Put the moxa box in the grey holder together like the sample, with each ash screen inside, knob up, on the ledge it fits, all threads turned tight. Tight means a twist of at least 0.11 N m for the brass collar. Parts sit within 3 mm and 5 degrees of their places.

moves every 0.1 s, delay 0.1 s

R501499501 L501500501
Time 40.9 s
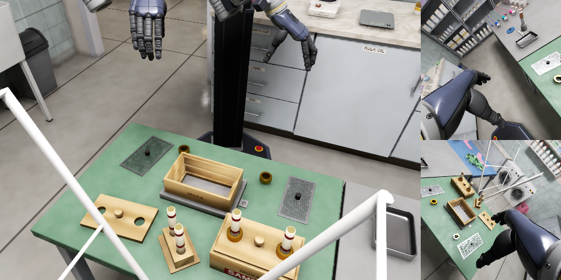C542 R468586435500600500500500400096t515488623i521606624m504606625r487607622l472604602e414577501 L553607452496600498405497531096t515512623i521394624m504394625r487393622l472396602e513593529

B504500502
B513501507
B525503514
B535504519
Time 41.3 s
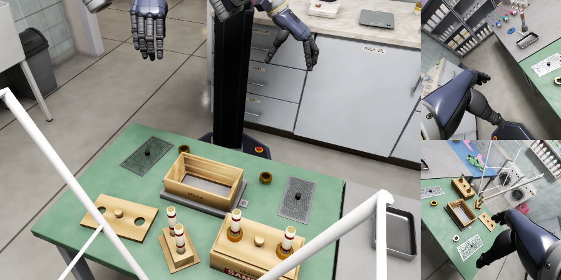C542 R471586430501600500502500400096t515488623i521606624m504606625r487607622l472604602e416576493 L556607449496600497404497529096t515512623i521394624m504394625r487393622l472396602e514593523

B543505523
B548505526
B548505526
B544505524
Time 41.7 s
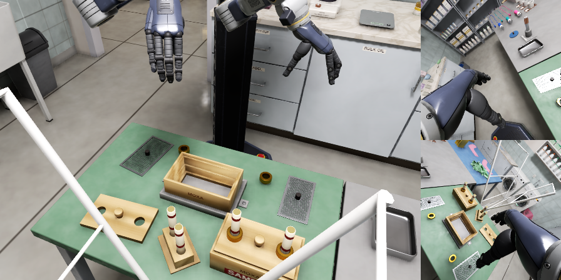C542 R484587404500600501510501400096t515488623i521606624m504606625r487607622l472604602e424576465 L568608429496600498402497522096t515512623i521394624m504394625r487393622l472396602e520593502

B537505521
B527503516
B515501509
hold
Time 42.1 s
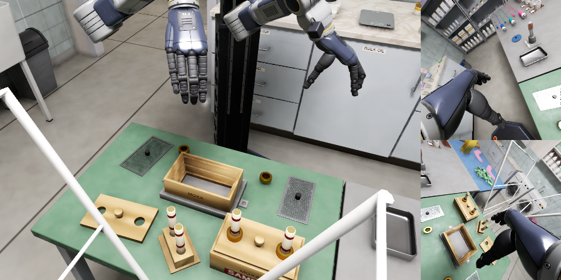C542 R494587391500600501515501401096t515488623i521606624m504606625r487607622l472604602e430576448 L576608419496600498401496517096t515512623i521394624m504394625r487393622l472396602e524593490

hold
L500498503
R502500500
hold
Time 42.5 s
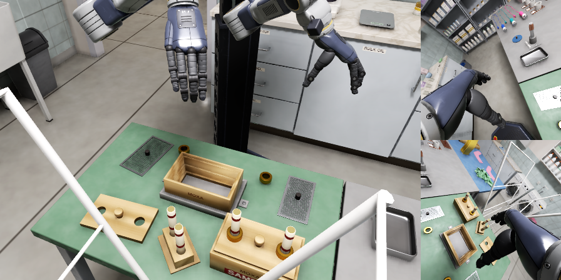C542 R493586392500600500515500401096t515488623i521606624m504606625r487607622l472604602e430576449 L575607421496600497401497517096t515512623i521394624m504394625r487393622l472396602e524593490

hold
hold
hold
hold
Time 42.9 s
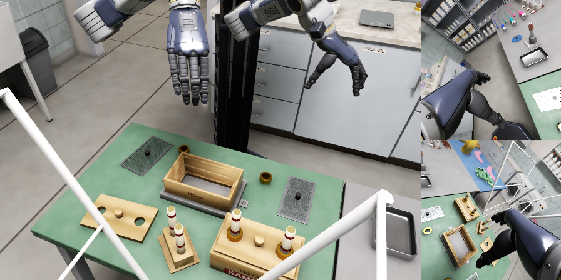C542 R493587391500600500515500401096t515488623i521606624m504606625r487607622l472604602e430577448 L575607420496600498401497517096t515512623i521394624m504394625r487393622l472396602e524593490

hold
Rm500499500
Ri498500500m500488501r500494501l500499500
Ri496500500m500457488r500467498l502482507
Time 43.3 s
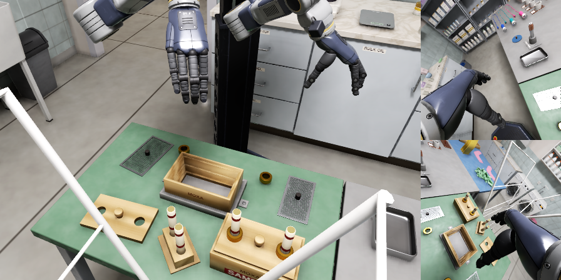C542 R493587391500600500515500401096t515488623i521606624m504604626r487606622l472604602e430577448 L575607420496600498401497517096t515512623i521394624m504394625r487393622l472396602e524593490

Ri495500500m502442464r502438474l505451500
Ri496500500m502454454r502443453l507437475
Rm502478464r503467451l505454453
Rr502492471l503482460
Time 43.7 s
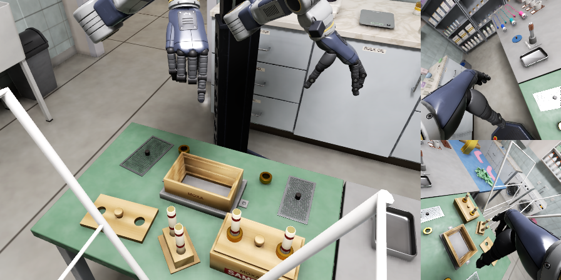C542 R493586391500600500515500401072t515488623i516605624m506545582r490541580l478539582e430577448 L575607420496600498401497517096t515512623i521394624m504394625r487393622l472396602e524593490

Rm500498493l500499479
Rm500500495l501500496
R504502501499500500500t500507501i500488501r500501496l501501496 L505500501500499500500
R510507501497500499500t500512501i500483501 L514500500500496500500
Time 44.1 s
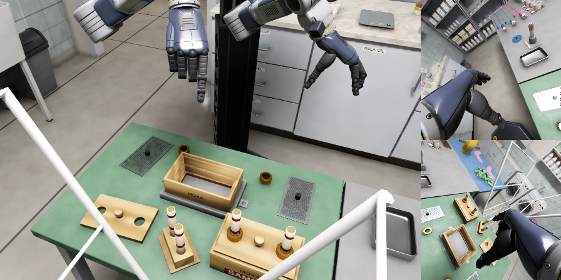C542 R493587391500600500515500401072t515488623i515605624m506543575r490539570l479538562e430577448 L575607420496600498401497517096t515512623i521394624m504394625r487393622l472396602e524593490

R517514500494500498500t500512501i500485501l500501498 L526500500500492500500
R524521499491500497500t500513500i500487500 L538499500500489500500
R530526499490499496500t500513500i500486500r500500499 L545499502500487500500e512495473
R534529498489499496500t500513500i500487500 L547500504500486500500e513494473
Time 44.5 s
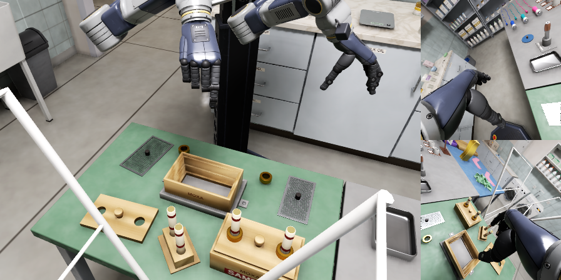C542 R503596390505599488515488402043t515505624i515582625m506544574r490540567l479539560e433586450 L591607420497600497400497501096t515512623i521394624m504394625r487393622l472396602e528592481

R535531498488500496500t500512500i500488500 L546500506499486500500e515495474
R536532499489500496500t500511500i500489500 L546499509499486500500e516496475
R536533499492499497500t500510500i500496500 L545499512500486500500e518496475
R535534497494499498500t500509500i500496500 L545500514500487500500e520497476
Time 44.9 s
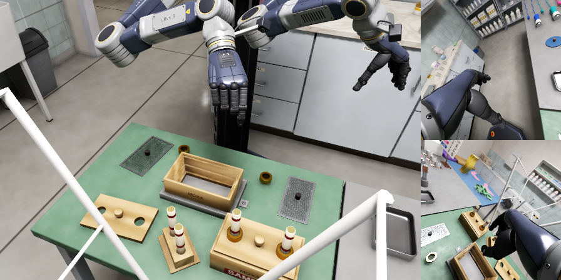C542 R518610388510596474514473405022t515519624i516569625m506543574r490540566l479539560e440597451 L610607423497600496402496480096t515512623i521394624m504394625r487393622l472396602e535590469

R535535497t500500499i500497500 L540500513500488500500e519497479
R534535497500500500500t501511497i502484496m500500498r500500498l500500498 L531500512500490500500
R533535496503500501500t500503500i500498500m500500501r499500500l500499500 L520500509500494499500
R533536496505500502500t500502501i499501501m500500501l500499500e528503486
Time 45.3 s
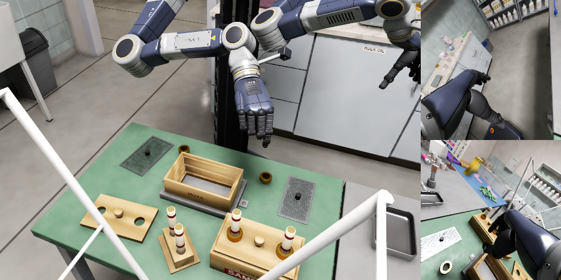C542 R534626386510596474515472405009t516528623i517560623m506543573r490540565l479539559e451603449 L624607428497600496406496466096t515512623i521394624m504394625r487393622l472396602e542589463

R532536496507499503500t499499502i498507502r500500501l500500501 L502499502
R532536495509499504500t501509498i501491497m500500499r500500499l500501499
R531536495510500504500t500501500i500501500m501500500r501500500l500501500
R531535496510500504500m501500500 L500500501
